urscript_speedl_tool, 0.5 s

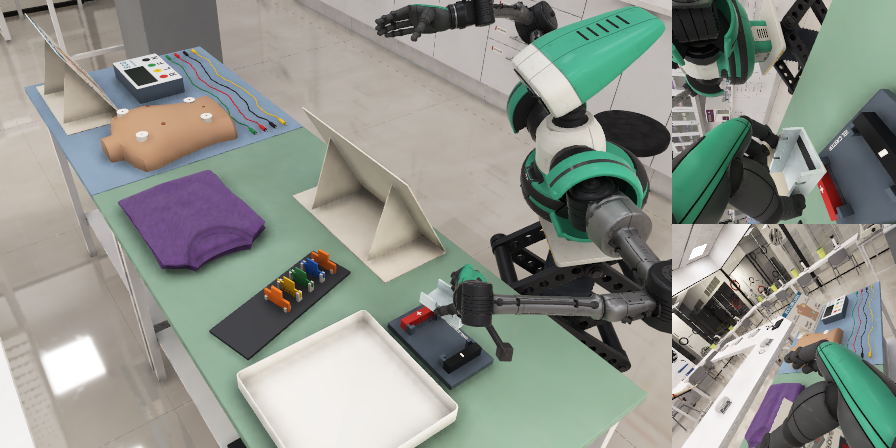R 151 536 1432, -73 24 -64, -66 -2 75, 96, tips 15 -12 123, 21 106 124, 4 106 125, -13 107 122, -28 104 102. L 234 871 845, -44 76 48, -74 0 -68, 35, tips 15 -14 124, 16 -83 126, 6 -45 63, -10 -43 56, -22 -42 51. Base. Camera 987, 0 62 78, 100 -1 0

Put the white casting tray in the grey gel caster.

speedl(in_tool([0.000, 0.000, 0.000, 0.00, 0.00, 0.00]), a=5) # right
rq_move(0) # right
set_thumb([0.000, 0.000, 0.000]) # right
set_index([0.000, 0.000, 0.000]) # right
set_middle([0.000, 0.000, 0.000]) # right
set_ring([0.000, 0.000, 0.000]) # right
set_little([0.000, 0.000, 0.000]) # right
speedl(in_tool([0.050, 0.029, 0.044, 0.12, -0.01, 0.15]), a=5) # left
rq_move(203) # left
set_thumb([0.000, 0.000, 0.000]) # left
set_index([0.000, 0.000, 0.000]) # left
set_middle([0.000, 0.000, 0.000]) # left
set_ring([0.000, 0.000, 0.000]) # left
set_little([0.000, 0.000, 0.000]) # left
set_base([0.000, 0.000, 0.000])
